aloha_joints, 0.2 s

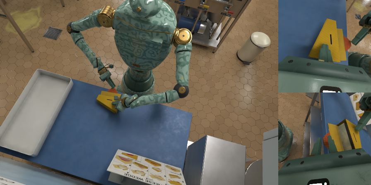R joints 9 60 -56 125 -146 20 -64, 310 -122 20, 39 74 -55, 73 12 67, 22. L joints 72 22 -92 86 -98 48 -52, 457 -58 69, -2 -68 -73, -100 5 -1, 0. Torso joints 373. Base. Camera 911 184 1292, -44 -8 -90, -31 95 7
[1.251, 0.379, -1.608, 1.503, -1.712, 0.832, -0.914, 0.00, 0.160, 1.055, -0.982, 2.180, -2.552, 0.354, -1.120, 0.20, 0.373, 0.000, 0.000, 0.000]

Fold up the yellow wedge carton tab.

[1.248, 0.374, -1.615, 1.492, -1.715, 0.835, -0.916, 0.00, 0.194, 1.041, -1.005, 2.149, -2.515, 0.348, -1.146, 0.20, 0.373, 0.000, 0.000, 0.000]
